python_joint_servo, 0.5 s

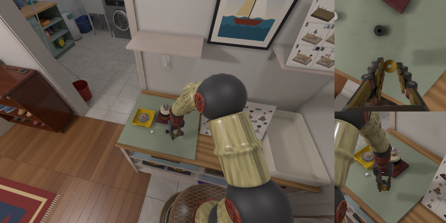R joints -19 12 41 98 0 28 -5, 498 160 915, 0 0 -100, 40 -92 0, 27. Torso joints 286. Camera 52 197 1769, 60 2 -80, 4 -100 0
arm.servo_j([-0.329, 0.211, 0.716, 1.708, 0.000, 0.497, -0.081])
arm.gripper.move(0.027)
torso.move(0.286)

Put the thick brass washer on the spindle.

arm.servo_j([-0.330, 0.251, 0.577, 1.559, 0.000, 0.751, -0.079])
arm.gripper.move(0.020)
